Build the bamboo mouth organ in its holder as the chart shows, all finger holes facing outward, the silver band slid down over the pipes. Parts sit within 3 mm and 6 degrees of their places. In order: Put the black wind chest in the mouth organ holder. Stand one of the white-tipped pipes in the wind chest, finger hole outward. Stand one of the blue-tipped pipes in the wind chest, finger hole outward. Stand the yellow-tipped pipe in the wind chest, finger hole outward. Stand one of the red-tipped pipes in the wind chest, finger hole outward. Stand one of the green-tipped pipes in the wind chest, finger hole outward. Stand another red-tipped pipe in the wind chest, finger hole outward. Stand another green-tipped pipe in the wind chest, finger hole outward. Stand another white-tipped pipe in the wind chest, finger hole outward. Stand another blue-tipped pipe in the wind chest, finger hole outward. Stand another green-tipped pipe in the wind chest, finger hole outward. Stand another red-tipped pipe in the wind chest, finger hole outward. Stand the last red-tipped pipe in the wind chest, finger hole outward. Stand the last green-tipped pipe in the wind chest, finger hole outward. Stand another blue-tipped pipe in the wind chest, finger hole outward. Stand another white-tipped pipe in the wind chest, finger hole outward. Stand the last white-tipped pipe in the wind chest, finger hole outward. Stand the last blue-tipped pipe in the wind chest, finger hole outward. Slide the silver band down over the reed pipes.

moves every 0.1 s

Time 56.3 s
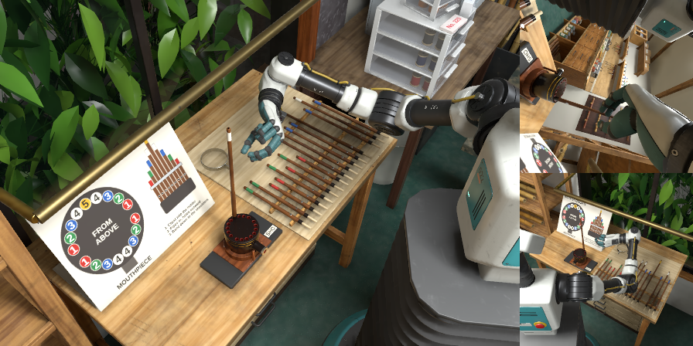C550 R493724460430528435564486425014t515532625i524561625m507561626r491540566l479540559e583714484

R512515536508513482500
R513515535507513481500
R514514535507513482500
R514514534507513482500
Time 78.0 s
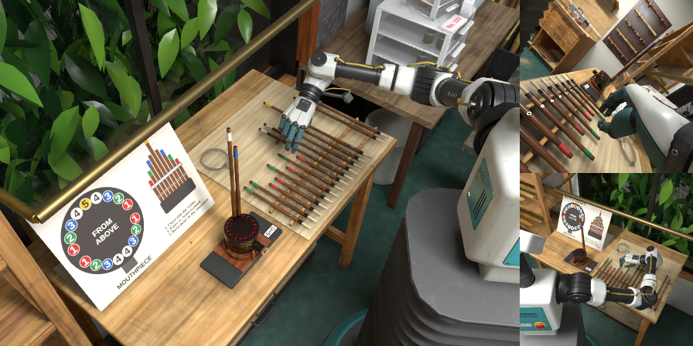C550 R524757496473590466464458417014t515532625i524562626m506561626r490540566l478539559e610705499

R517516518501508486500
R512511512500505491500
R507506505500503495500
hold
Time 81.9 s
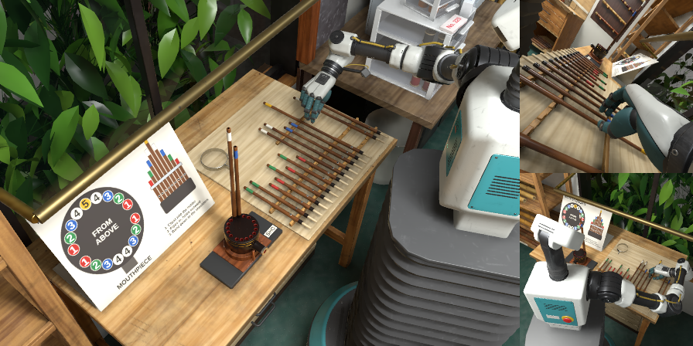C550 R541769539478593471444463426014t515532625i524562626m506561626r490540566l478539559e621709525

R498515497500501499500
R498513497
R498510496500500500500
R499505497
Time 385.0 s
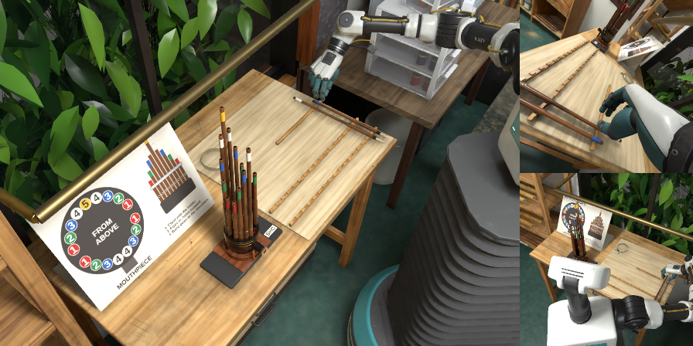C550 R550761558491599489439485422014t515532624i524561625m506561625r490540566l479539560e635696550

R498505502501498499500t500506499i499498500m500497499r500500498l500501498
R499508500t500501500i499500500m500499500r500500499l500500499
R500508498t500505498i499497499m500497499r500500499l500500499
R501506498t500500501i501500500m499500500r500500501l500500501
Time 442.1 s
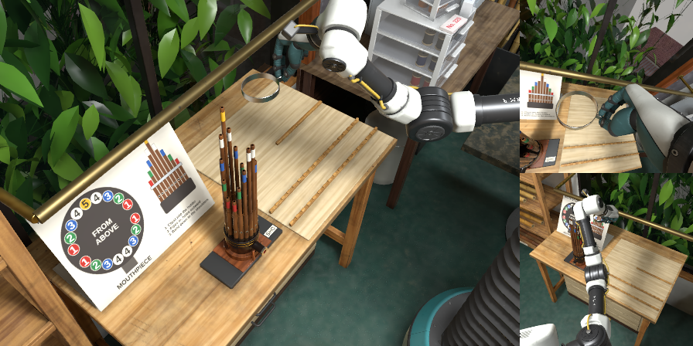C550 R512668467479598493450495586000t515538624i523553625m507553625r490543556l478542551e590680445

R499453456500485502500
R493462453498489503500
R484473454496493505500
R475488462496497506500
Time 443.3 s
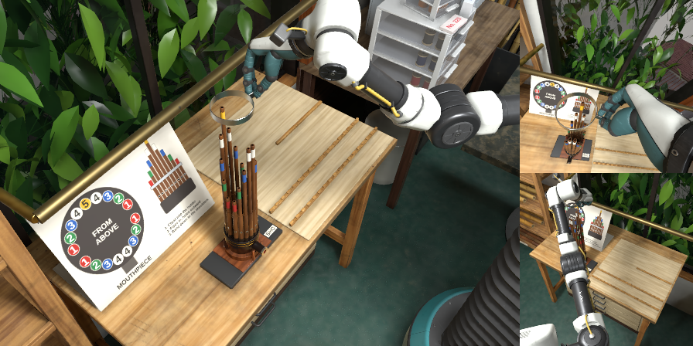C550 R497654436471594484437494577000t515538624i524553625m506553625r490543556l478542551e589660424

hold
hold
R502501502500497500500
R501505504500494501500
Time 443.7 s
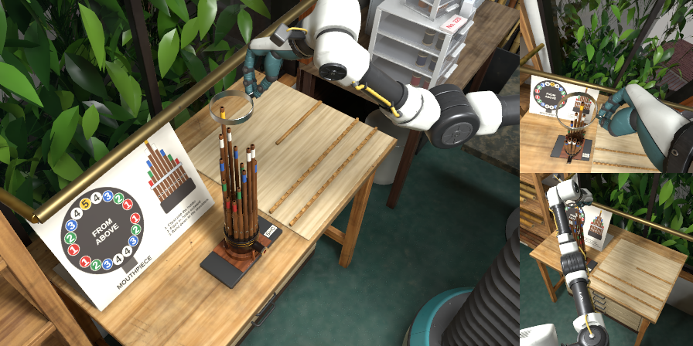C550 R497654436472594483435494576000t515539624i523553625m506553625r490543556l478542551e589661424

R501509505500493502500
R502513504500495502500
R502517502500497501500
R502520499
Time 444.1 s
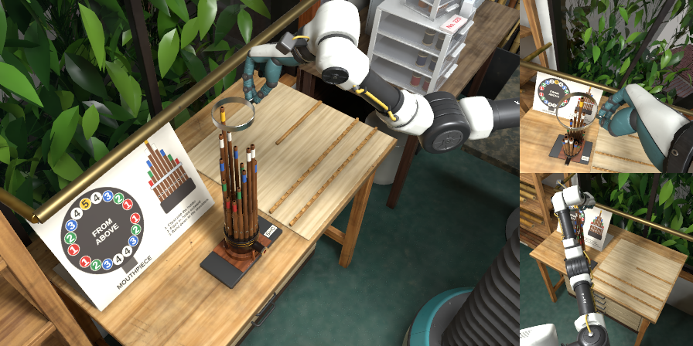C550 R496661438471594481430493571000t515539624i523553625m506553625r490543556l478542551e589670428

R503521498
R503520499
R503517500
R503512500
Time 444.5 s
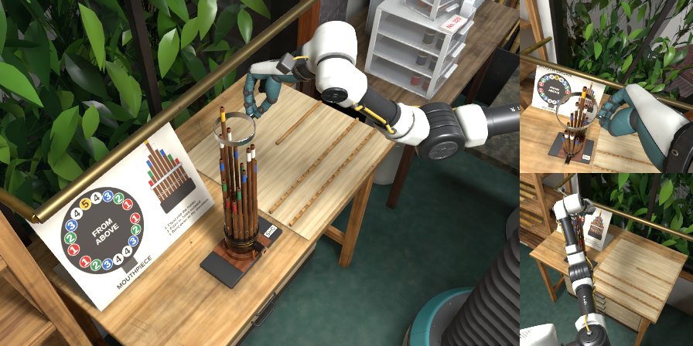C550 R497670437471594481430493571000t515539624i523553625m506553625r490543556l478542551e590678430

R503507499
R502503499
R502500499
hold
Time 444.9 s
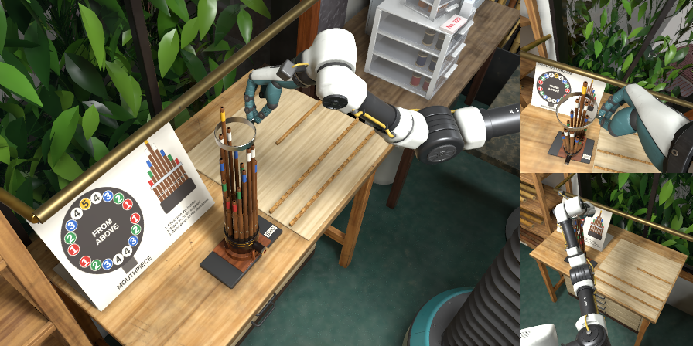C550 R497673437471594481430493571000t515539624i523553625m506553625r490543556l478542551e591681431

hold
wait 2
R502501498499500501500
R503505497498499502500
R503507499
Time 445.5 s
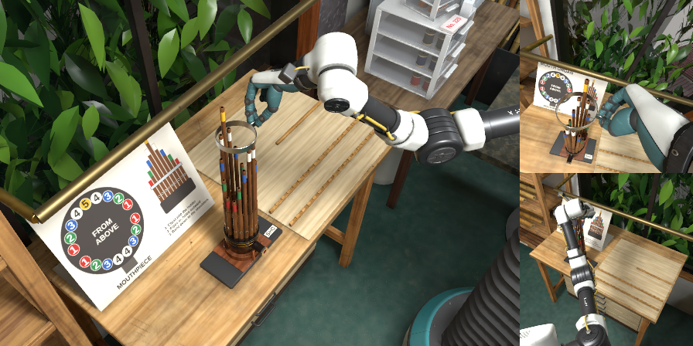C550 R497675436470593479429493570000t515539624i523553625m506553625r490543556l478542551e591683432

R502507500
R501509500
R502511500
R502515500
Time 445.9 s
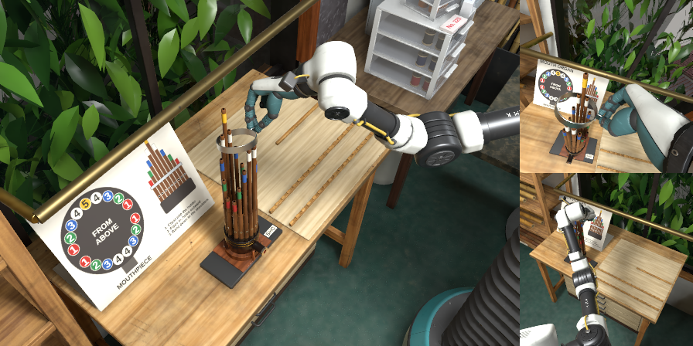C550 R497680437470593479429493570000t515540624i523555626m507554625r490543556l478542551e592687434

R502517500t500509497i499492497
R502520499
R501519499
R502518499
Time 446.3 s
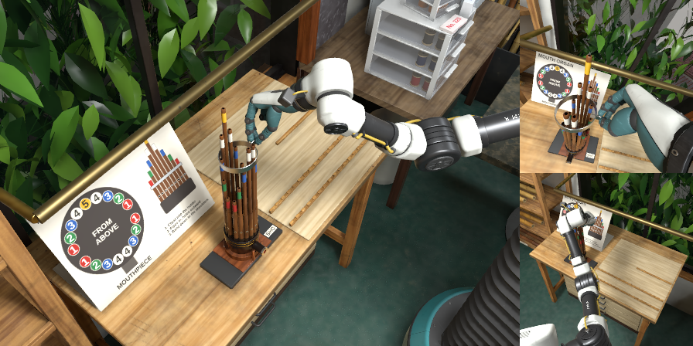C550 R497689437470593479429493570000t515539624i524553625m506553625r490543556l478542551e594693436

R502518500
R502518500
R502519500t501512496i499497499m500496499
R502519499
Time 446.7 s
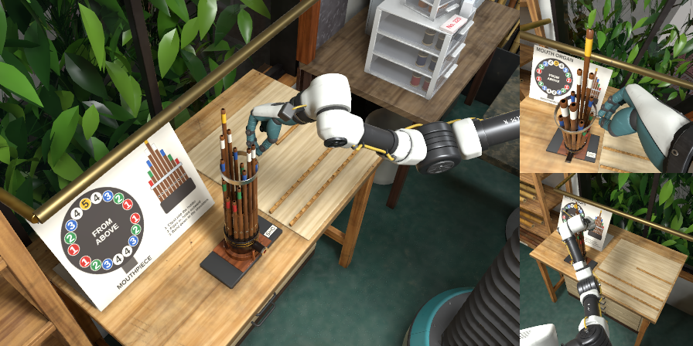C550 R497696437470593479429493570000t515538624i524552625m507553624r490543556l478542551e597698438

R502519500
R501518500
R502518500
R502519499
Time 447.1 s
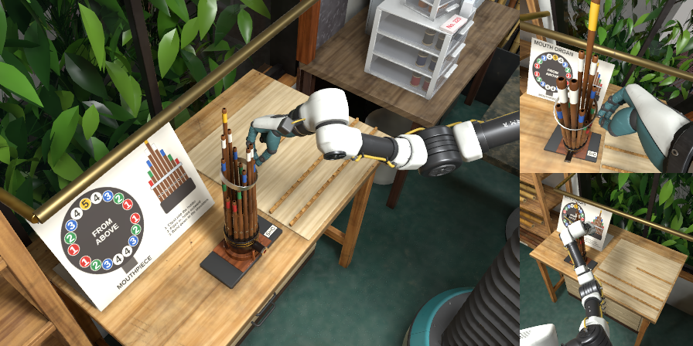C550 R497706437470593479429493570000t515539624i524553625m507554625r490543556l478542551e599703440

R502519499
R501519500i499494497m499495497
R501518500
R502519500
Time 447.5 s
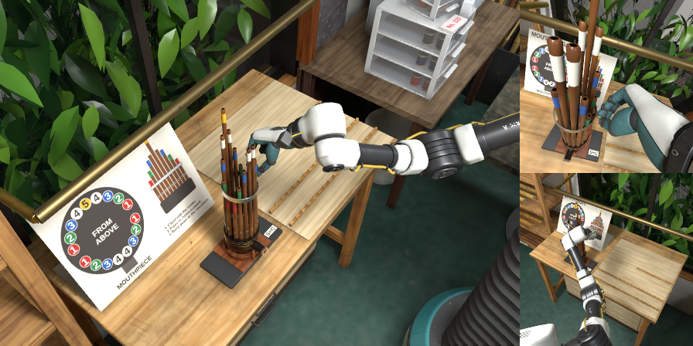C550 R497715437470593479429493570000t515539624i524552625m507554625r490543556l478542551e602707441

R502519499
R502520499
R502522499t501512496i497493498
R501521499i497490497m500497499
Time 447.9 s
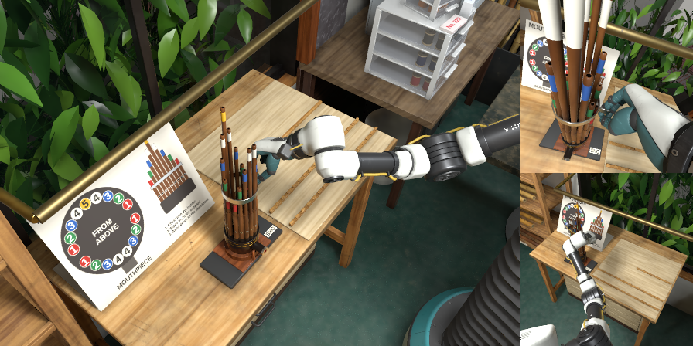C550 R497724437470593479429493570000t515543623i523551625m506551623r490543556l478542551e604710442

R501515500i499495499
R502510500t501510496i499494498m499496498
R502507500t502512495i498494497m499495498
R502502500
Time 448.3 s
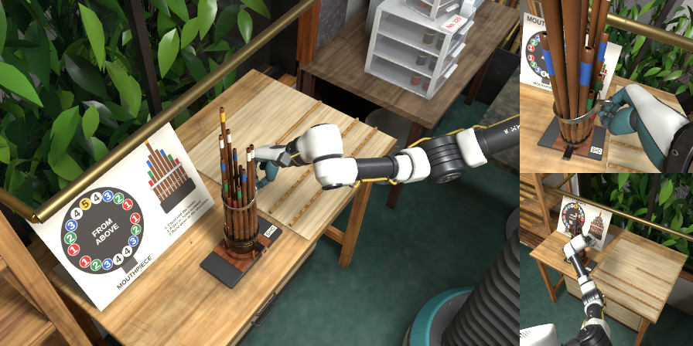C550 R497729437470593479429493570000t515543623i523550625m506550623r490543556l478542551e605712442

Rm500495498
hold
hold
Rt501509496i499495498m500498498r500500501
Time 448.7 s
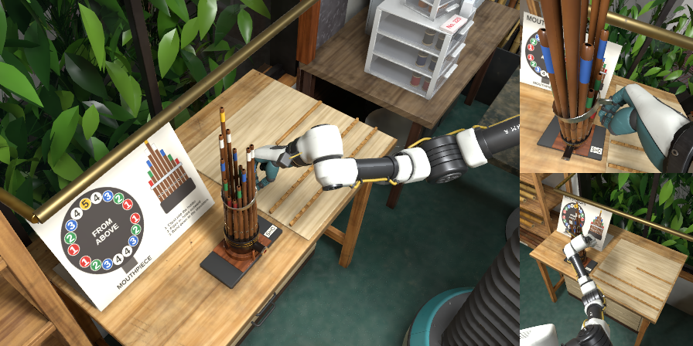C550 R497729437470593479429493570000t515544623i523551625m506549623r490543556l478542551e606712442

Rt500497500i501505501m500507501r500499504l500500502
Rt500484502i501511501m500516502r500498508l501497505
Rt499480502i501516501m500519502r500498505l500498504
Ri501515500r500500502
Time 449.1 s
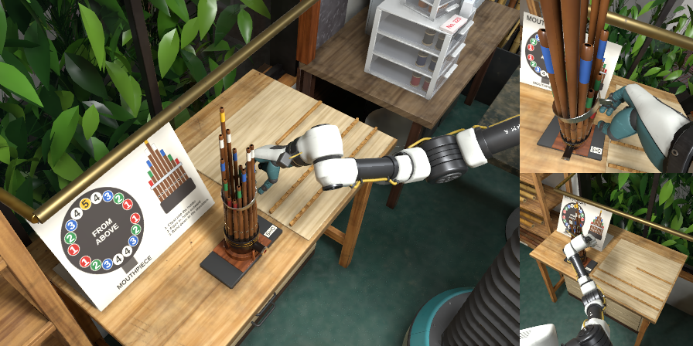C550 R497729437470593479429493570022t515528624i524564626m506566625r490541562l478539556e606712442

Rt500492500r500500502l500500502
Rt501498500i500503500m500501500
hold
Rr500500502l501500502
hold
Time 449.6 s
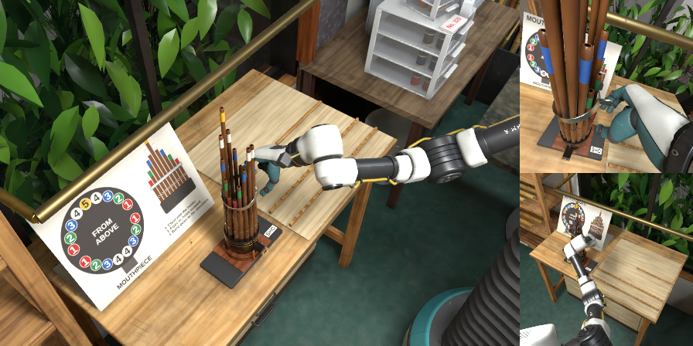C550 R497729437470593479429493570031t515524624i524569626m506569625r490541565l479539558e606712442

R505497504l500500502
R512494513l500500501
R519490522
R524485528
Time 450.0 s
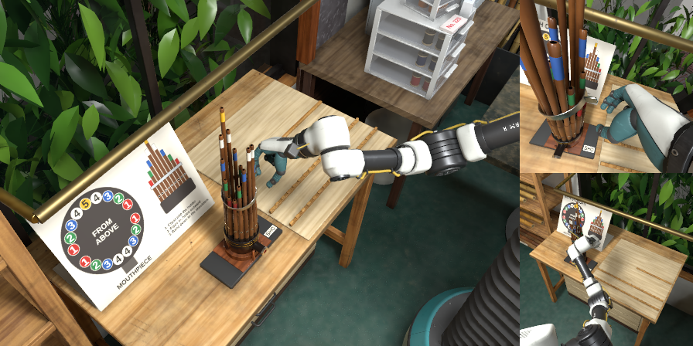C550 R502727443470593479429493570030t515524624i524569626m506569625r490541565l479539559e608714450

R525481529
R523477528500500500500
R520477523
R516481517
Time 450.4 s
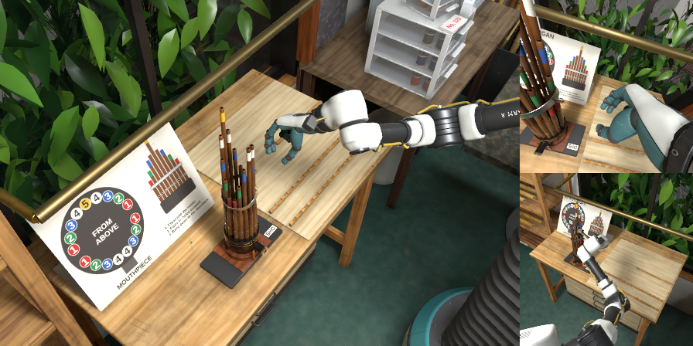C550 R511718454469593479430492571030t515524624i524569626m506569625r490541566l479539559e613712469

R511487510
hold
hold
hold
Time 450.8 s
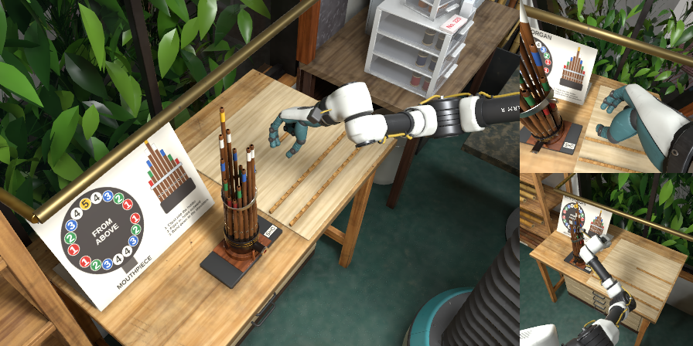C550 R513716456470593479429493570030t515524624i524569626m506569625r490541566l479539559e614710475

hold
R495495493501499499500t500505500i500494500m500495500
R490492486502498498500
R485490479502498496500t500505500m500495500
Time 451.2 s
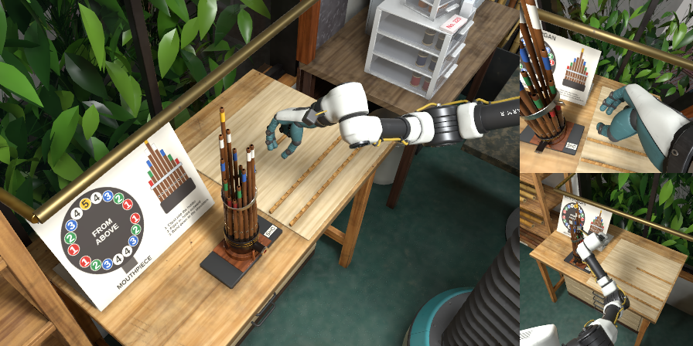C550 R510715453472594480428493569022t515528624i524564626m506565625r490541566l479539559e611710468

R483490477503497496500m500499500
R483489476503497496500t500507498i499496499m500497499r500500499l500500499
R484490478503497497500t500502499i499499499m500499499r500499500l501500500
R488491482502498498500t499500500i500501500m500499500l500500501
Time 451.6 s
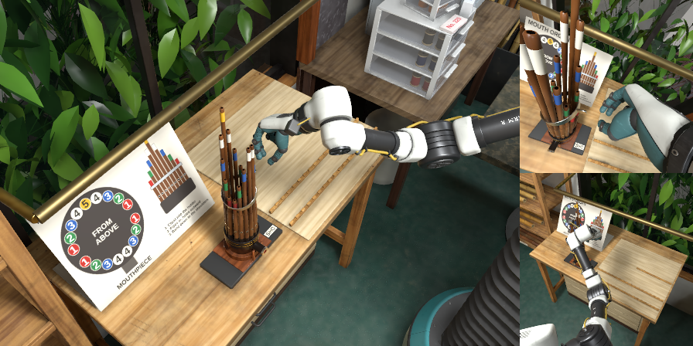C550 R503712444478596482425495566014t515533623i523561625m506563625r490541565l479539559e602707449

R493493488501499498500t500497501m500501501r500500501l500500501
R496495493501499499500t500498501
R499496496
hold
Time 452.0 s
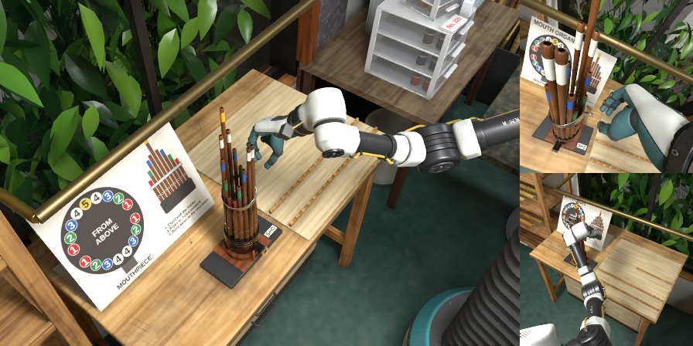C550 R500710441481597483424496565019t515530624i524563625m506564625r490540566l479539560e600703443

R501497499
hold
hold
R499501496
R496503493
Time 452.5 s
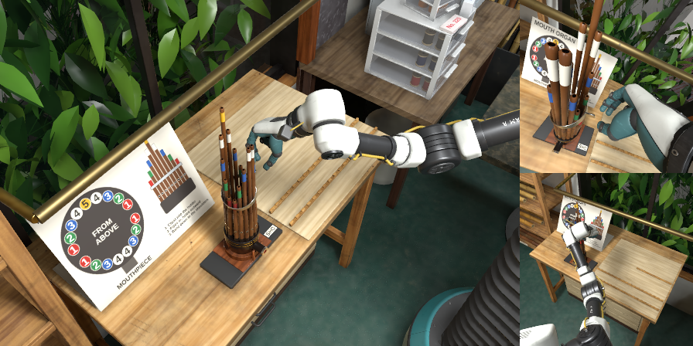C550 R500711440480597483424496565019t515530624i524563625m506564625r490540566l479539560e599703442

R494505491500499500500
R494504491
R496504493
R497502494499500500500
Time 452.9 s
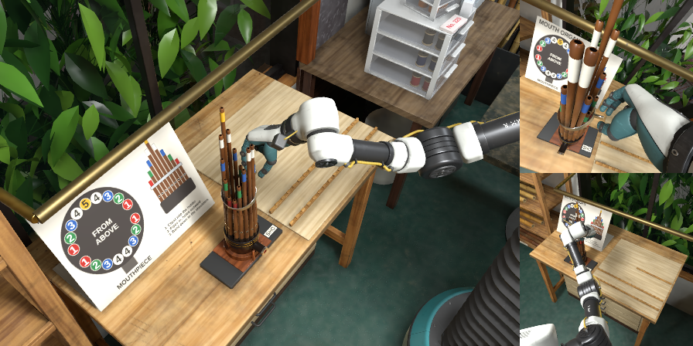C550 R497714436481597483423496564019t515530624i524563625m506564625r490540566l479539560e599702438

R499501496
R500500498
hold
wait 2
Rt500505500i500495500m500495500
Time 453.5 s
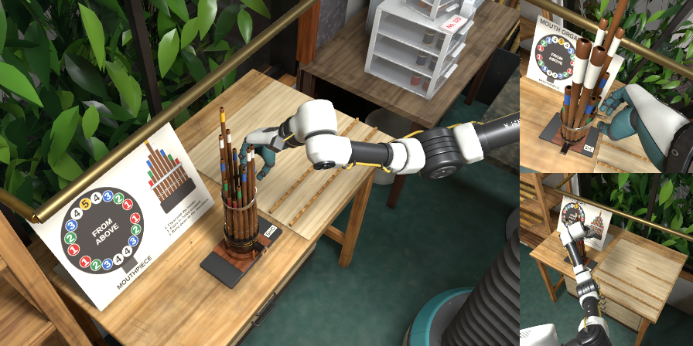C550 R496714435481597482423497564019t515530624i524563625m506564625r490540566l479539560e598701437

hold
Rt500505500i500495500m500494500
Rt500504500i500495500m500494500
Rt500504500i500495500m500495500
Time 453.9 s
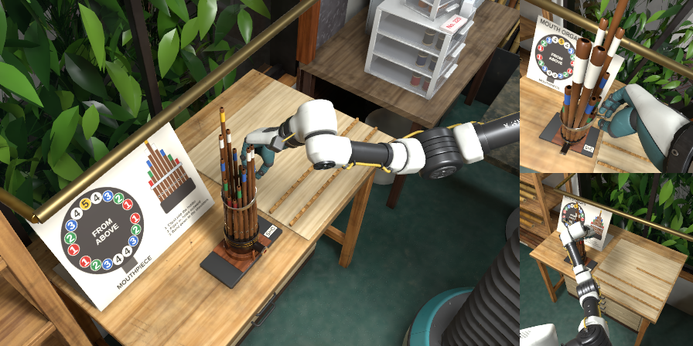C550 R496714435481597482423497564007t515536624i524557626m506557626r490540566l479539560e598701437

Rt500504500i500494500m500494500
Rt500505500i500495500
Rt500504499i499498499m500498499
Rt501511496i498496498m500496497r500500498l500500498
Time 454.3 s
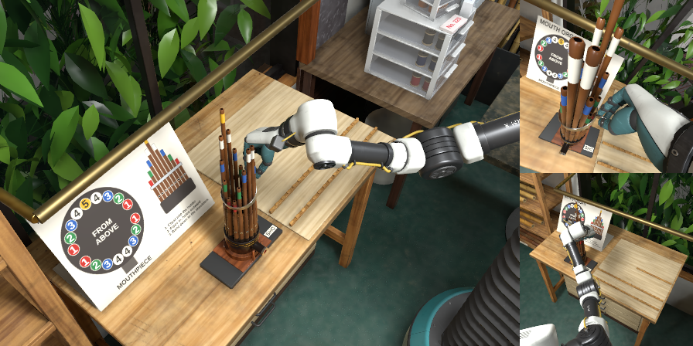C550 R496714436481597482423496564001t515537625i524553626m506553626r490540566l479539560e598701437

Rt502517493i498494496m499493495r500500497l501500497
Rt501511495i499495497m499494496
Rt501510496r500500497l501501497
Rr500500497
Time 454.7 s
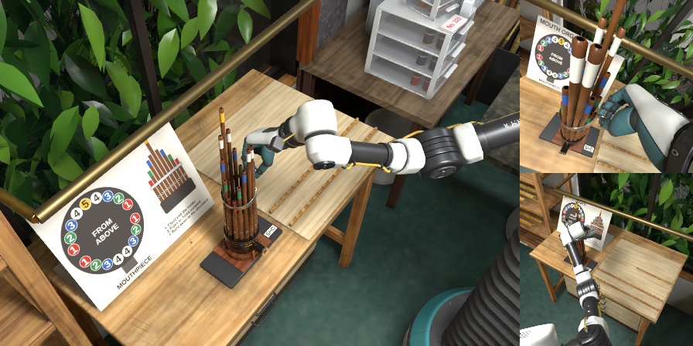C550 R496715435481597482423497564000t515539624i524554625m506553625r490540563l479539557e598701437

Rm500495498l500500498
Rr500500497l500500498
hold
Rr500500497l500501498
R502497500500500501500
